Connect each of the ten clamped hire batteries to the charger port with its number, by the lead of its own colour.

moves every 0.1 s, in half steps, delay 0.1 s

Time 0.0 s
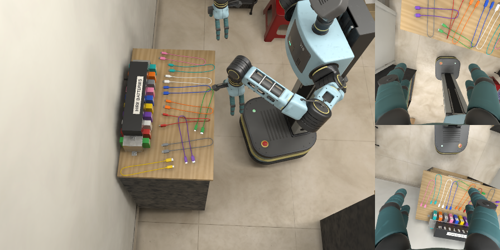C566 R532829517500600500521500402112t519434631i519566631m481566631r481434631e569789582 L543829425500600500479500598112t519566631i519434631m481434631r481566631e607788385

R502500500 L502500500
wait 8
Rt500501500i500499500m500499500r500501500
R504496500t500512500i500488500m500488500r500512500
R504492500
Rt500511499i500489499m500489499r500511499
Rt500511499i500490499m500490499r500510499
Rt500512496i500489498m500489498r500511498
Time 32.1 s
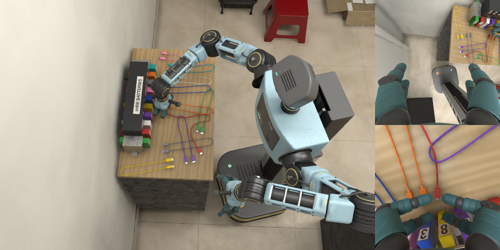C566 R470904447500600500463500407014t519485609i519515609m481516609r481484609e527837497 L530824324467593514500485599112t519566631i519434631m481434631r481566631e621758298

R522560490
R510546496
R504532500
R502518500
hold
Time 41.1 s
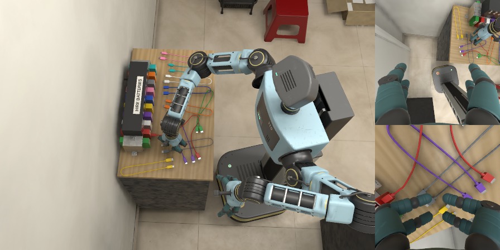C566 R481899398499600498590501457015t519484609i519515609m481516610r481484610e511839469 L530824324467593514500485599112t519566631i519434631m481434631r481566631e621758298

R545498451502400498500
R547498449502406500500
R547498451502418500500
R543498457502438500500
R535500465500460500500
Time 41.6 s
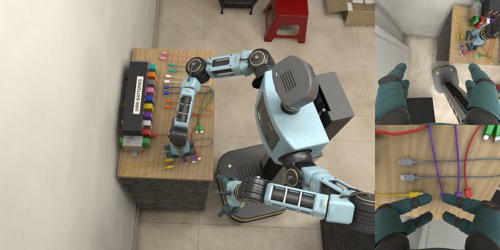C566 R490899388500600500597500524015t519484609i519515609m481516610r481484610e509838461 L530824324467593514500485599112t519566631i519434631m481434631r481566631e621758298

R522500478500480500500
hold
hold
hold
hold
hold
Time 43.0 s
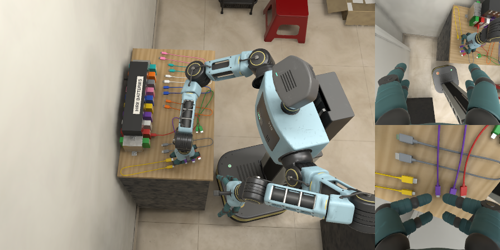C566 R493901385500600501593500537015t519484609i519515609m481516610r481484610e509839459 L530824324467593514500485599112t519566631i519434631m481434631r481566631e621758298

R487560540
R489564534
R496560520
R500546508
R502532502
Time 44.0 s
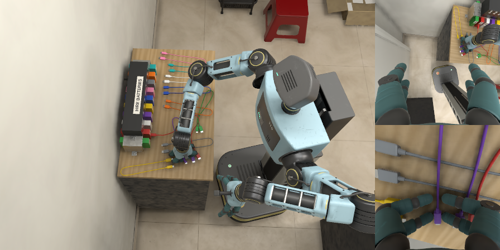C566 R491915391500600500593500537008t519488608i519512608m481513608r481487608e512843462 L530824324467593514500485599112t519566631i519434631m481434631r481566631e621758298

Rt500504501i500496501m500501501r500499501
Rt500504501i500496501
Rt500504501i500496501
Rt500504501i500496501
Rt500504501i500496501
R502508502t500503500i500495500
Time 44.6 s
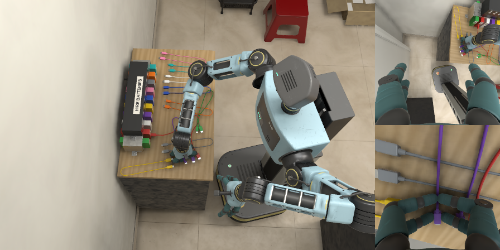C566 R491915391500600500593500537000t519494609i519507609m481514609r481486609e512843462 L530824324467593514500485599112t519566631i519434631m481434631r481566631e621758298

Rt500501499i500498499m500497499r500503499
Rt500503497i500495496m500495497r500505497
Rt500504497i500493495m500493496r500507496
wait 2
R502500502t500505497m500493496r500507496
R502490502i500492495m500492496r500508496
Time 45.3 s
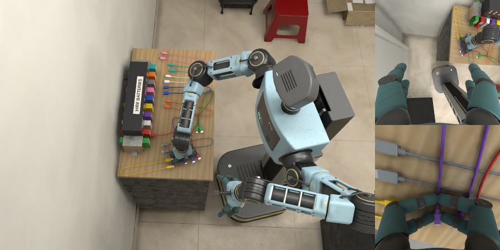C566 R491915391500600500593500537000t519494608i519507608m481512608r481488608e512843462 L530824324467593514500485599112t519566631i519434631m481434631r481566631e621758298

R502478502
R502468502m500492495r500508495
R504466502
R502470502
R502480500
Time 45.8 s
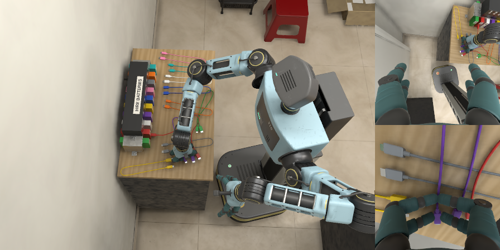C566 R491910391500600500593500537000t519494608i519507608m481512608r481488608e511841464 L530824324467593514500485599112t519566631i519434631m481434631r481566631e621758298

hold
hold
hold
hold
R500488506500504500500
R498476514500512500500e496486512
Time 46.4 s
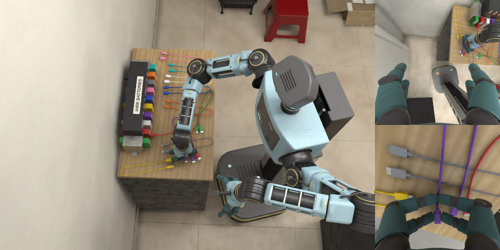C566 R491908391500600500593500537000t519494608i519507608m481512608r481488608e511841464 L530824324467593514500485599112t519566631i519434631m481434631r481566631e621758298

R493472532500530500500e499484530
R491474550498548500500
R487480566498566500500
R485486572498578500500
R485492572498586500500
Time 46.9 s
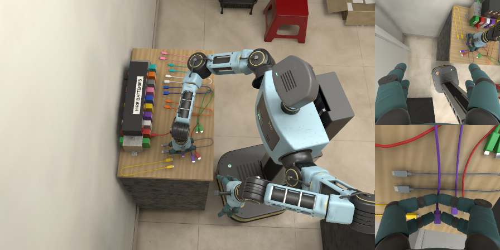C566 R489903399500600499600500507000t519494608i519507608m481512608r481488608e513838474 L530824324467593514500485599112t519566631i519434631m481434631r481566631e621758298

R485494570496590500500
R485494566496590500500
R487494564498590502500
R487494564498592502500
R487494564498592502500
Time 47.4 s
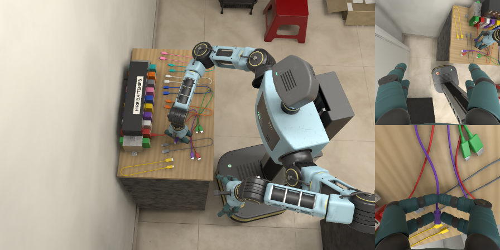C566 R485902414498600497583500444000t519494608i519507608m481512608r481488608e519838486 L530824324467593514500485599112t519566631i519434631m481434631r481566631e621758298

R485496566498592502500
R483496566498590502500
R477500568500588502500
R467504567500584502500e515488528
R451512561500572504500
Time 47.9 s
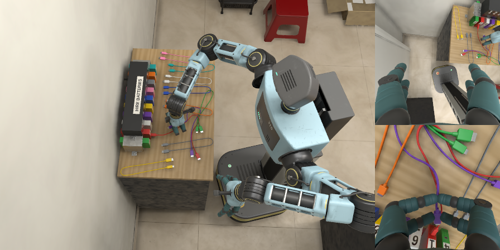C566 R481901428494600498529500404000t519494608i519507608m481512608r481488608e524837494 L530824324467593514500485599112t519566631i519434631m481434631r481566631e621758298

R439522553500558504500
R435528537500536502500
R441530525500518502500
R454526513
R468520505
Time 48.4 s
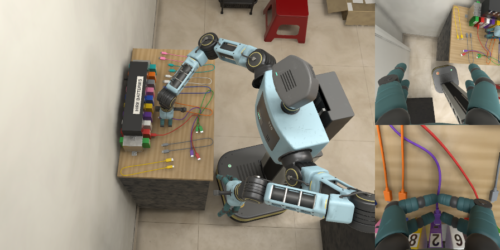C566 R468907437493600500495500400000t519494608i519507608m481512608r481488608e523838492 L530824324467593514500485599112t519566631i519434631m481434631r481566631e621758298

R482512502
hold
hold
hold
hold
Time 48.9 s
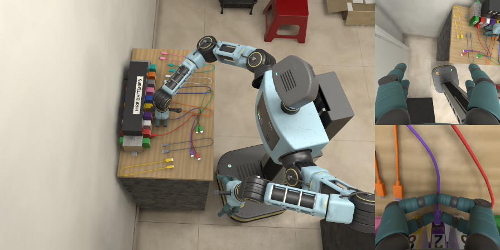C566 R465909438492600500496500400000t519494608i519507608m481512608r481488608e522838491 L530824324467593514500485599112t519566631i519434631m481434631r481566631e621758298

hold
hold
R502498498
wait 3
R498500500500500498500t500506496i500490493m500491494r500509494
R496500500t500507495i500489492m500490493r500511493
R492500500m500489492r500511492
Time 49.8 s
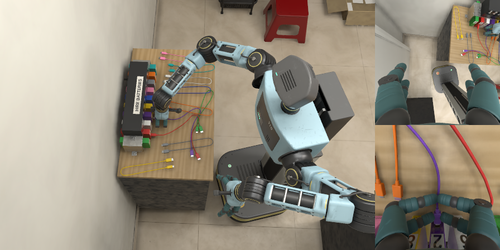C566 R464909437493600500496500400000t519494608i519506608m481512608r481488608e522838490 L530824324467593514500485599112t519566631i519434631m481434631r481566631e621758298

R492500500
R492500500
R492500500
R492498502
R492498502500502500500
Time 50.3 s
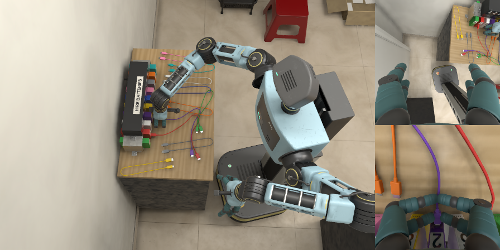C566 R463909438493600500496500400000t519494608i519506608m481511608r481488608e521839489 L530824324467593514500485599112t519566631i519434631m481434631r481566631e621758298

hold
hold
hold
R492500502t500510491i500484486m500484487r500516487
R490502502t500513488i500481481m500481482r500519482
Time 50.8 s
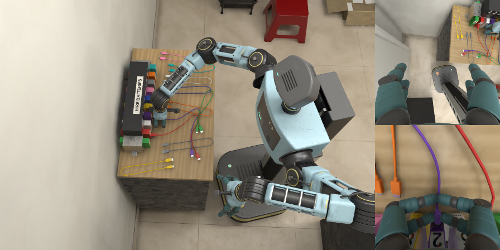C566 R463909438493600500495500400000t519494608i519506608m481511608r481488608e521839489 L530824324467593514500485599112t519566631i519434631m481434631r481566631e621758298

R488502500
R486502502r500519482
hold
hold
hold
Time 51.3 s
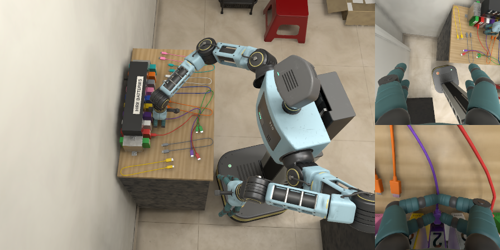C566 R462909438493600500495500400000t519495607i519505608m481511607r481489608e521839488 L530824324467593514500485599112t519566631i519434631m481434631r481566631e621758298

hold
R486500502i500481480m500481482r500520481
R484500502t500513488i500481479m500480481
R482500502r500521480
R480502502
R478502502
R478502502
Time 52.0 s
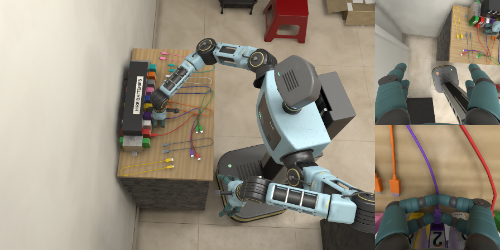C566 R461909438493600501495500400000t519495607i519505608m481511607r481489608e520839487 L531824324466593514500485599112t519566631i519434631m481434631r481566631e621758298

R482502500
hold
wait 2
R488502500i500481480r500520481
R492502500t500508492i500486486m500485487r500516486
R498500500t500499498i500498496m500494496r500506496
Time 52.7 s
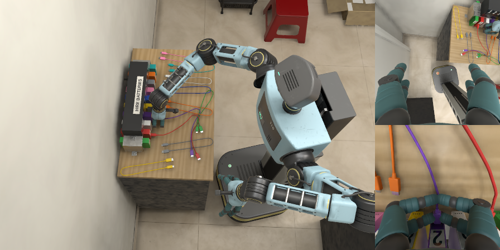C566 R461909438492600500495500400000t519495607i519505608m481511607r481489608e520839488 L531824324466593514500485599112t519566631i519434631m481434631r481566631e621758298

R502498500t500491501i500508501m500503501r500498501
Rt500491502i500510502m500504502r500498501
Rt500492502i500510502m500504502r500498501
R504496500t500497501i500505501r500499501
R508490500i500501500m500501500
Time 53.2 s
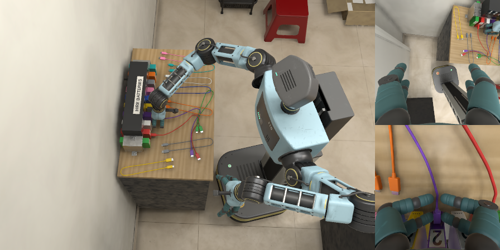C566 R461909438493600500495500400013t519485609i519515609m481514609r481485609e520839488 L529824324467593514499485599112t519566631i519434631m481434631r481566631e621758298

R512480500t500501500
R518470502t500498500i500502500m500502500r500497500
R526458519i500502500r500498500
R529450541500498498500
R525458573500496496500
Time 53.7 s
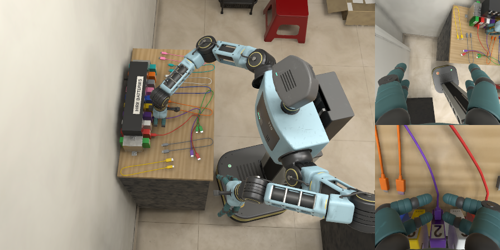C566 R464904439493600500495500400017t519483609i519517609m481517609r481483610e523836493 L530824324467593514500485599112t519566631i519434631m481434631r481566631e621758298

R514474598500494494500
R506490616500494492500
R502496620500496490500
R500498616500496492500
R500498604500496494500
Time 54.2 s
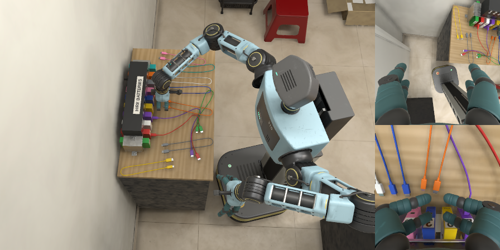C566 R467899461498600500498500400018t519483609i519517609m481517609r481483610e531829504 L530824324467593514500485599112t519566631i519434631m481434631r481566631e621758298

R500498582
R501498558
R501498534
hold
hold
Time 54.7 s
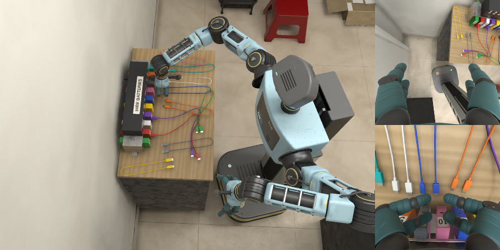C566 R466899476500600500500500400018t519483609i519517609m481517609r481483610e534827508 L530824325467593514500485599112t519566631i519434631m481434631r481566631e621758298

hold
R512510500
R524524500
R536546501500498498500
R544562501
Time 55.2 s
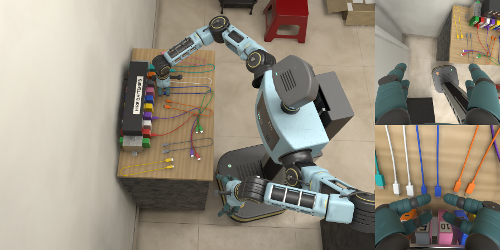C566 R469903476500600500500500400018t519483609i519517609m481517609r481483610e535827508 L530824324467593514500485599112t519566631i519434631m481434631r481566631e621758298

R536566501500498500500
R522560500e500510496
R510546500
R504532500
hold
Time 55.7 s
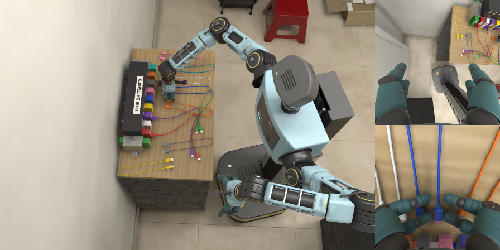C566 R474915476500600500501500400017t519483609i519517609m481517609r481484609e536829508 L530824324467593514500485599112t519566631i519434631m481434631r481566631e621758298

R504510500
Rt500504501i500496501m500496501r500504501
hold
Rt500504501i500496501m500496501r500504501
Rt500505500i500496500m500501500r500499500
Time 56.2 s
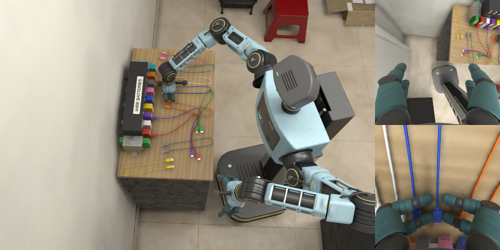C566 R474915476500600500501500400010t519487609i519513609m481514609r481486609e536829508 L530824324467593514500485599112t519566631i519434631m481434631r481566631e621757298

Rt500505500i500495500
Rt500505500
Rt500504501i500496501
Rt500504501i500496501
Rt500504501
Rt500504501i500496501m500501501r500499501
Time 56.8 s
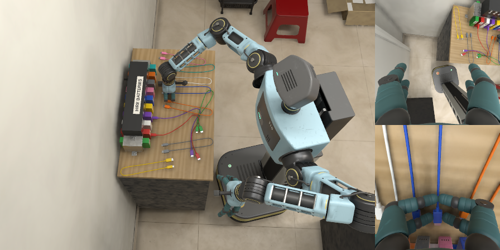C566 R474915476500600500501500400000t519495609i519508609m481515608r481485608e536829508 L530824324467593514500485599112t519566631i519434631m481434631r481566631e621757298

Rt500501500i500499500m500499500r500501500
Rt500502498i500496497m500496498r500504498
Rt500503497i500493496m500493497r500507497
Ri500493496
Rt500504498
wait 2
R502500502t500505497i500492495m500493496r500507496
R502492502
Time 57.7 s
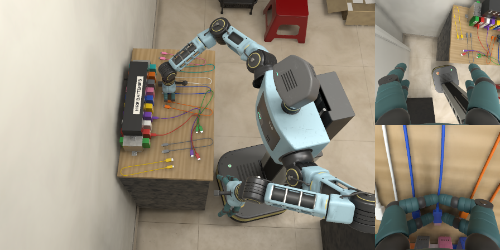C566 R474915476500600500501500400000t519495608i519508608m481514608r481486608e536829508 L530824324467593514500485599112t519566631i519434631m481434631r481566631e621758298

R502480502r500508496
R502468500
R504464498
R502468498
R502478500m500492495
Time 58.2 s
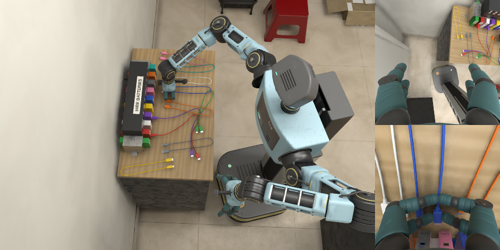C566 R474910476500600500501500400000t519495608i519507608m481514608r481487608e537827509 L530824324467593514500485599112t519566631i519434631m481434631r481566631e621758298

hold
hold
Ri500491494
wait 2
R508494512500504500500
R515490528500510500500
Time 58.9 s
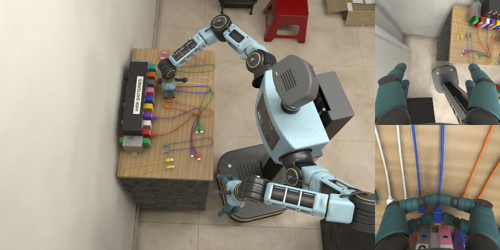C566 R474908476500600500501500400000t519495609i519507608m481514608r481487608e537826510 L530824324467593514500485599112t519566631i519434631m481434631r481566631e621758298

R527482553500526500500
R537478569500542500500
R544474583502558500500
R544472587500568500500
R544470585500576500500
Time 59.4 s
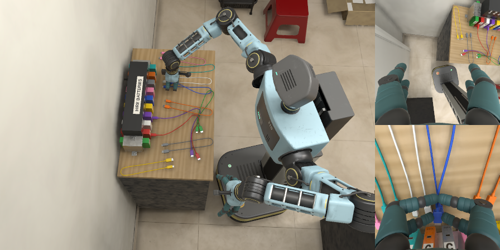C566 R480905489500600500474500403000t519495609i519507608m481514608r481487608e546816516 L530824325467593514500485599112t519566631i519434631m481434631r481566631e621758298

R544470585500580498500
R546472581500582498500
R548476577500584500500
R559482567502584500500
R569488555502586500500
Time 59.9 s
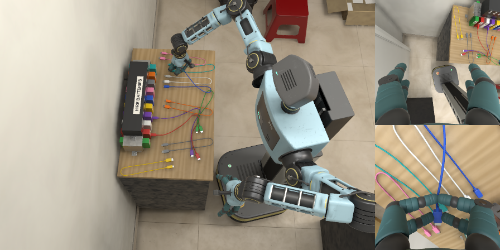C566 R490899507500600500424500436000t519495609i519507608m481514608r481487608e556804519 L530824325467593514500485599112t519566631i519434631m481434631r481566631e621758298

R579494542500584500500e550450503
R587500534500584500500e550448499
R593504530500582500500
R595512528500580498500
R594528526500574500500
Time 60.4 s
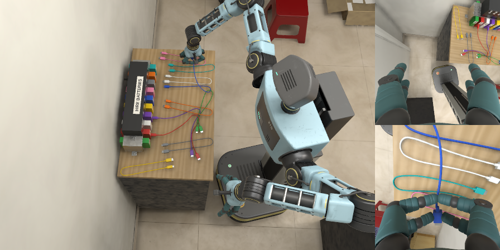C566 R508899516500600501400500493000t519495609i519507608m481514608r481487608e566792519 L530824325467593514500485599112t519566631i519434631m481434631r481566631e621758298

R586546524500568500500
R568560519500552500500
R546564515500534498500
R526556509500518500500
R514542502
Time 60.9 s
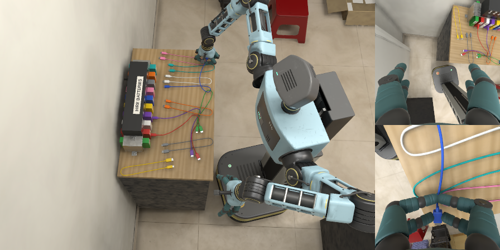C566 R523910521500600500406500534000t519495609i519507608m481514608r481487608e565793519 L530824325467593514500485599112t519566631i519434631m481434631r481566631e621758298

R508522500
R504508498
hold
hold
hold
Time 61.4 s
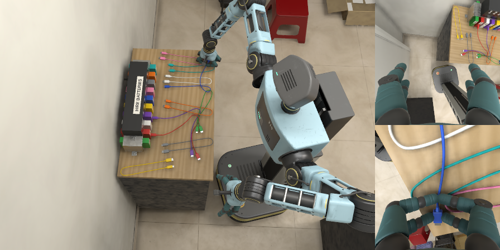C566 R524914521500600500406500535000t519495609i519507608m481514608r481487608e564794519 L530824325467593514500485599112t519566631i519434631m481434631r481566631e621758298

Rt500504497i500493495m500493496r500507496
Rt500498499i500500498m500497498r500503498
Rt500491500i500507500m500502500r500498500
Rt500489501i500510501m500503501r500496501
Rt500490501i500509501m500503501
Rt500495501
Rt500499500
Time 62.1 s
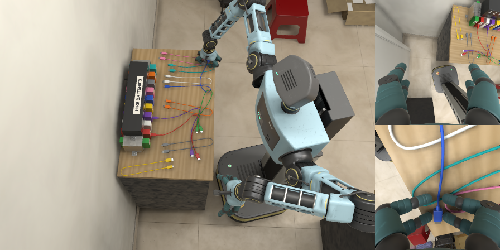C566 R524914521500600500406500535017t519483609i519516609m481517609r481483609e564794519 L530824325467593514500485599112t519566631i519434631m481434631r481566631e621758298

hold
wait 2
R500496500
R500490500
R502480500
R502468498
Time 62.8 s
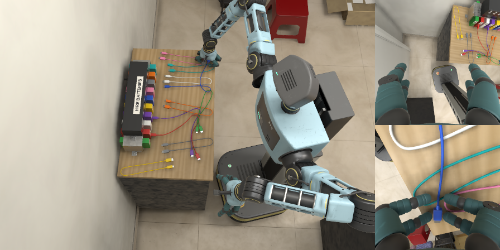C566 R524913521500600500406500535018t519483609i519517609m481517609r481483609e565793519 L530824325467593514500485599112t519566631i519434631m481434631r481566631e621758298

R496452496500492500500t500501499i500498499m500498499r500502499
R484434492500480500500t500503498i500495498m500495497r500505497
R466432485500464500500t500501499i500498499m500498499r500502499
R444446479500446500500t500503499i500496498m500496498r500505498
R429466473500432498500t500500501i500501501m500501501r500499501
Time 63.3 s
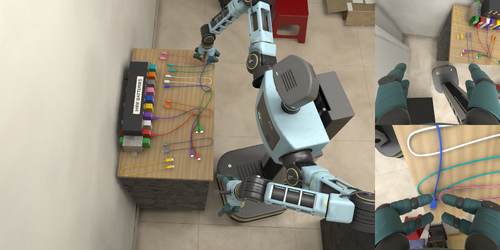C566 R519901519500600501402500517013t519485608i519514607m481514607r481486608e569788518 L530824324467593514500485599112t519566631i519434631m481434631r481566631e621758298

R421484470500424498500m500501502
R421494470500418500500i500502502m500502502
R423498470500416500500
R425500470500414500500r500499501
R425500470500414500500
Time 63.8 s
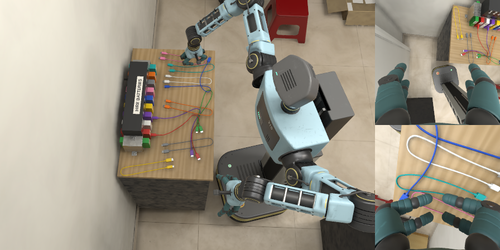C566 R501899513501600500409501458014t519485609i519515609m481515609r481485609e561797519 L530824325467593514500485599112t519566631i519434631m481434631r481566631e621758298

R425500470500414502500
R425498470498416502500
R425498470500418502500
R421500470500418500500
R421500468500424500500
